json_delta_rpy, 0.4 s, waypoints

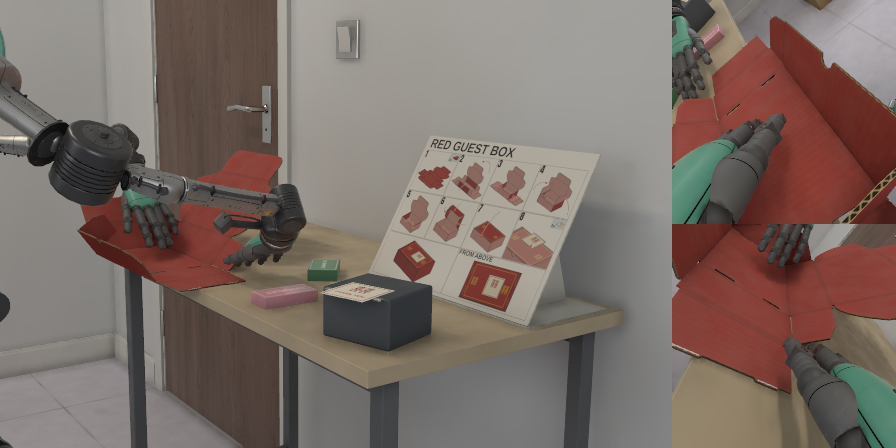R 530 -306 736, 3 16 -99, 27 95 16, 29, tips 55 104 74, 27 143 97, 4 153 102, -18 145 97, -40 123 85. L 470 82 774, 0 11 -99, 0 99 11, 30, tips 56 -104 74, 27 -144 97, 4 -153 102, -17 -142 101, -39 -122 85. Base. Camera -251 -1623 1146, 58 80 -18, 81 -59 1

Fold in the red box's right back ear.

{"right": {"position": {"x": 44.7, "y": 4.4, "z": -7.3}, "rotation": {"roll": -0.5, "pitch": 0.1, "yaw": -3.7}, "grip": 0.30, "thumb": {"thumb_x": 0.1, "thumb_y": -0.1, "thumb_z": 0.0}, "index": {"index_x": -0.5, "index_y": 0.4, "index_z": 0.2}, "middle": {"middle_x": 0.0, "middle_y": 0.0, "middle_z": -0.1}, "ring": {"ring_x": 0.1, "ring_y": 0.0, "ring_z": 0.0}, "little": {"little_x": 0.0, "little_y": -0.7, "little_z": 0.0}}, "left": {"position": {"x": 0.1, "y": 1.1, "z": 0.1}, "rotation": {"roll": -0.2, "pitch": -0.1, "yaw": 0.0}, "grip": 0.30, "index": {"index_x": 0.1, "index_y": 0.2, "index_z": 0.2}, "middle": {"middle_x": -0.1, "middle_y": 0.7, "middle_z": 0.7}, "ring": {"ring_x": -0.3, "ring_y": -2.9, "ring_z": -3.8}, "little": {"little_x": -0.1, "little_y": 0.3, "little_z": 0.6}}, "base": {"forward": 0.1, "left": 0.0, "turn_left": 0.0}}
